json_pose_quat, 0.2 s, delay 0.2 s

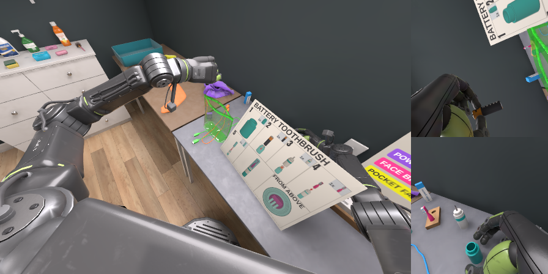R 664 -300 28, 19 75 -63, 97 -24 0, 41, tips 15 19 124, 24 74 125, 6 74 125, -10 40 66, -21 39 60. L 585 144 361, 92 9 -37, -10 100 0, 3, tips 17 -33 107, 18 -58 108, 6 -44 68, -10 -41 60, -22 -40 55. Base. Camera 97 20 620, 59 17 -79, 27 -96 0
{"right": {"position": [0.664, -0.300, 0.028], "rotation": [0.263, -0.710, -0.558, -0.339], "gripper": 0.041, "thumb": [0.015, 0.019, 0.124], "index": [0.024, 0.074, 0.125], "middle": [0.006, 0.074, 0.125], "ring": [-0.010, 0.040, 0.066], "little": [-0.021, 0.039, 0.060]}, "left": {"position": [0.585, 0.144, 0.361], "rotation": [0.561, -0.041, 0.827, 0.026], "gripper": 0.003, "thumb": [0.017, -0.033, 0.107], "index": [0.018, -0.058, 0.108], "middle": [0.006, -0.044, 0.068], "ring": [-0.010, -0.041, 0.060], "little": [-0.022, -0.040, 0.055]}, "base": [0.000, 0.000, 0.000]}

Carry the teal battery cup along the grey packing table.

{"right": {"position": [0.665, -0.293, 0.021], "rotation": [0.263, -0.711, -0.558, -0.339], "gripper": 0.028, "thumb": [0.015, 0.025, 0.124], "index": [0.024, 0.066, 0.125], "middle": [0.006, 0.066, 0.125]}, "left": {"position": [0.584, 0.144, 0.361], "gripper": 0.000, "thumb": [0.017, -0.036, 0.105], "index": [0.019, -0.054, 0.106]}}
